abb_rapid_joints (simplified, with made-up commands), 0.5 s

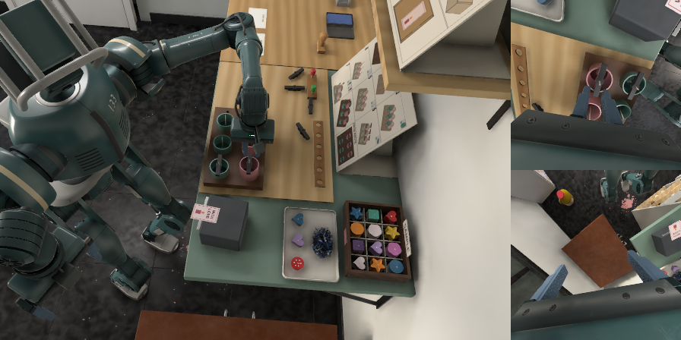R joints -8 131 34 99 -45 101 -151, 356 -323 316, 0 0 -100, 0 100 0, 110. L joints 105 49 -92 107 -78 96 -6, 436 209 129, 1 0 -100, -90 -44 -1, 22. Torso joints 371. Base. Camera 719 -362 1031, -23 49 -84, 88 48 4
T_ROB_R: MoveAbsJ [-7.8,131.5,33.5,99.5,-44.9,100.7,-150.6], v10, fine, tool0;
T_ROB_R: g_MoveTo 110.0;
T_ROB_L: MoveAbsJ [104.8,49.3,-91.9,106.8,-78.4,96.1,-6.2], v10, fine, tool0;
T_ROB_L: g_MoveTo 21.9;
Set_torso [370.7];
Set_base [0.0,0.0,0.0];

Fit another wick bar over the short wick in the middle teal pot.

T_ROB_R: MoveAbsJ [-7.8,131.5,33.5,99.4,-44.9,100.7,-150.7], v10, fine, tool0;
T_ROB_L: MoveAbsJ [104.2,62.0,-89.7,106.7,-80.1,100.7,-38.2], v200, fine, tool0;
T_ROB_L: g_MoveTo 30.0;
Set_base [-0.1,0.2,0.0];
